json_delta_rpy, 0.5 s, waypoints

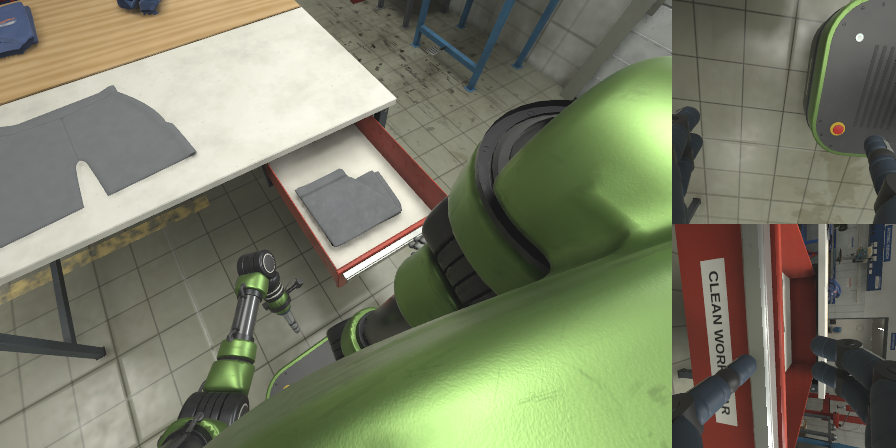R 225 -400 780, 95 19 -27, 26 5 96, 44, tips 0 -31 146, 12 30 147, -12 30 147. L 340 -14 601, 0 0 -100, -100 0 0, 126, tips 0 75 145, 12 -74 147, -12 -74 147. Base. Head -34 62. Camera 85 -37 1544, 39 -26 -89, -56 -83 0

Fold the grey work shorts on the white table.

{"right": {"position": {"x": 0.2, "y": 0.2, "z": 52.0}, "rotation": {"roll": 0.0, "pitch": -0.1, "yaw": 0.0}, "thumb": {"thumb_x": 0.0, "thumb_y": -0.7, "thumb_z": -0.2}, "index": {"index_x": 0.0, "index_y": -0.6, "index_z": -0.5}, "middle": {"middle_x": 0.0, "middle_y": 0.2, "middle_z": 0.0}}, "left": {"position": {"x": 0.1, "y": 0.1, "z": 52.4}, "rotation": {"roll": 0.0, "pitch": -0.1, "yaw": 0.0}}}
